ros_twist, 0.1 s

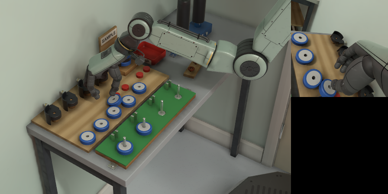R 683 96 69, 0 0 -100, 92 38 0, 30, tips 19 32 149, 31 81 150, 8 81 150, -13 49 80. Base. Camera 195 1219 1071, 23 -73 -64, -96 -29 0

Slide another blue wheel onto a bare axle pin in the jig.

twist: {linear: {x: 0.002, y: -0.006, z: -0.055}, angular: {x: 0.00, y: 0.00, z: 0.00}}
gripper: {position: 0.030}
thumb: {thumb_x: 0.000, thumb_y: 0.000, thumb_z: 0.000}
index: {index_x: 0.000, index_y: 0.000, index_z: 0.000}
middle: {middle_x: 0.000, middle_y: 0.000, middle_z: 0.000}
ring: {ring_x: 0.000, ring_y: 0.000, ring_z: 0.000}
cmd_vel: {linear: {x: 0.000, y: 0.000}, angular: {z: 0.00}}
